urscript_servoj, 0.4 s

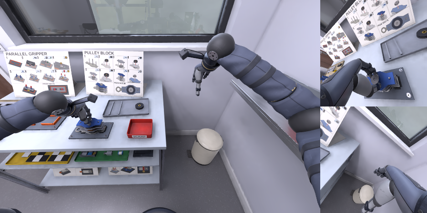R joints 88 29 -64 92 -124 95 -126, 618 -112 204, 0 0 -100, 100 0 0, 96, tips 15 -12 123, 21 106 124, 4 106 125, -13 107 122, -28 104 102. L joints 52 84 -49 129 54 -83 73, 455 391 82, 0 0 -100, -88 -48 0, 21, tips 20 -28 124, 24 -65 125, 6 -62 124, -10 -42 56, -22 -42 51. Torso joints 631. Base. Camera 132 9 490, 74 8 -66, 11 -99 0
servoj([1.5308, 0.5024, -1.1180, 1.6105, -2.1580, 1.6575, -2.1980]) # right
rq_move(0) # right
set_thumb([0.015, -0.012, 0.123]) # right
set_index([0.021, 0.106, 0.124]) # right
set_middle([0.004, 0.106, 0.125]) # right
set_ring([-0.013, 0.107, 0.122]) # right
set_little([-0.028, 0.104, 0.102]) # right
servoj([0.9029, 1.4610, -0.8505, 2.2454, 0.9351, -1.4524, 1.2699]) # left
rq_move(200) # left
set_thumb([0.020, -0.028, 0.124]) # left
set_index([0.024, -0.065, 0.125]) # left
set_middle([0.006, -0.062, 0.124]) # left
set_ring([-0.010, -0.042, 0.056]) # left
set_little([-0.022, -0.042, 0.051]) # left
set_torso([0.631])
set_base([0.000, 0.000, 0.0000])

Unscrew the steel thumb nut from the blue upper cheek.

servoj([1.5327, 0.5020, -1.1170, 1.6096, -2.1566, 1.6591, -2.1988]) # right
servoj([1.0529, 1.2135, -0.9512, 2.1743, 0.8565, -1.9777, 1.7850]) # left
rq_move(238) # left
set_thumb([0.019, -0.045, 0.119]) # left
set_index([0.022, -0.055, 0.122]) # left
set_middle([0.006, -0.057, 0.123]) # left
set_ring([-0.010, -0.043, 0.056]) # left
set_little([-0.021, -0.042, 0.051]) # left
set_torso([0.630])
set_base([0.000, 0.000, 0.0001])
